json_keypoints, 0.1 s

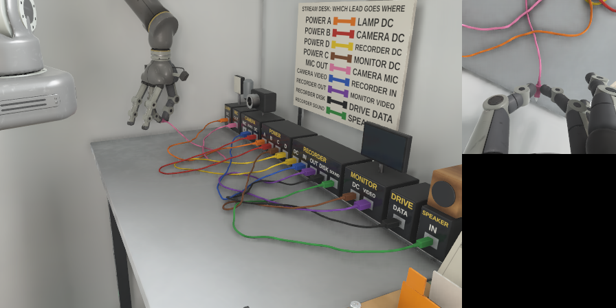R 538 254 951, -2 5 -100, -97 -23 1, 6, tips 0 -17 175, 30 97 176, 0 12 177, -30 99 175. Base. Camera -112 -824 1267, 62 71 -34, 75 -66 0
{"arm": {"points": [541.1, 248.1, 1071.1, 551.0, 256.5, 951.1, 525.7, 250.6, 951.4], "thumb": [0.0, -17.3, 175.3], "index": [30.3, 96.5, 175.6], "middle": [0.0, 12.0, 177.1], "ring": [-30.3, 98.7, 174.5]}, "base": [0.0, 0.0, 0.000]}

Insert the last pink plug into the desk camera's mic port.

{"arm": {"points": [561.2, 224.8, 1077.3, 571.2, 232.2, 957.5, 551.3, 233.9, 957.7], "thumb": [0.0, -5.4, 170.6], "index": [30.3, 94.4, 176.8], "middle": [0.0, -6.0, 168.9], "ring": [-30.3, 94.2, 176.3]}}
